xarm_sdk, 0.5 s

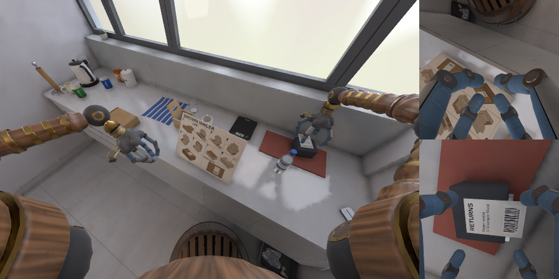R 684 -644 129, -16 4 -99, 55 -83 -12, 130, tips 0 -74 179, 74 0 179, 0 75 178, -75 0 179. L 479 289 222, -12 -49 -86, -55 76 -35, 30, tips 0 25 179, 25 0 179, 0 -25 179, -24 0 179. Base. Head 0 52. Camera 113 -1 828, 62 0 -79, 0 -100 0
right.set_servo_cartesian([683.6, -644.2, 129.1, -172.9, 6.5, 34.2])
right.set_gripper_position(564)
right.move_thumb(0.0, -74.3, 179.0)
right.move_index(74.4, 0.1, 178.6)
right.move_middle(-0.1, 74.9, 178.4)
right.move_ring(-74.8, 0.1, 178.6)
left.set_servo_cartesian([479.3, 288.5, 222.4, -157.7, -21.0, -152.6])
left.set_gripper_position(130)
left.move_thumb(0.0, 24.8, 178.7)
left.move_index(24.8, 0.0, 178.8)
left.move_middle(0.2, -24.7, 179.1)
left.move_ring(-24.1, 0.0, 178.7)
base.move(0.0, 0.0, 0.0)
head.move(0.0, 51.6)

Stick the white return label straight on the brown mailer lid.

right.set_servo_cartesian([684.0, -644.0, 96.1, -171.7, 7.8, 34.2])
right.set_gripper_position(526)
right.move_thumb(0.0, -71.3, 179.0)
right.move_index(70.8, 0.1, 178.6)
right.move_middle(-0.1, 69.9, 178.4)
right.move_ring(-69.9, 0.1, 178.6)
left.set_servo_cartesian([478.2, 288.8, 223.2, -157.7, -21.0, -152.6])
left.set_gripper_position(131)
left.move_thumb(0.0, 24.4, 178.7)
left.move_index(24.4, 0.0, 178.9)
left.move_middle(0.2, -25.3, 178.8)
left.move_ring(-24.5, 0.0, 178.9)
base.move(0.0, -0.1, 0.0)
